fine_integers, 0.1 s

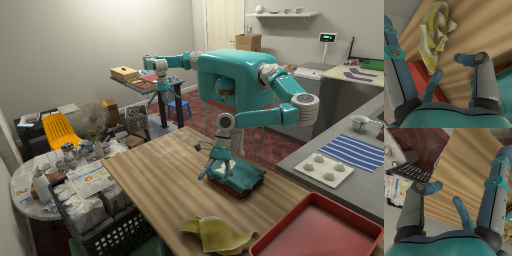R 334 -241 236, 0 -1 -100, 26 97 -1, 30, tips 0 -22 124, 90 0 114, 0 21 123, -96 0 109. L 535 408 161, 42 19 -89, 14 -98 -15, 31, tips 0 23 121, 96 0 109, 0 -22 121, -92 0 112. Base. Camera 1027 943 760, -53 -71 -46, -78 62 -7
33407,-24093,23577,-4076,-31116,114,2967,0,-2166,12353,9018,0,11368,0,2141,12333,-9616,0,10866,53532,40796,16054,-28885,-1555,-6553,3121,0,2282,12110,9558,0,10914,0,-2179,12084,-9207,0,11216,0,0,0

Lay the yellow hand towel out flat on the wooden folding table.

33427,-24114,23564,-4076,-31110,110,2966,0,-2163,12357,9453,0,10979,0,2173,12400,-9625,0,10869,54912,39884,14887,-28611,317,-5884,1873,0,1958,12094,9476,0,10989,0,-1722,12008,-9589,0,10848,-1,0,-1
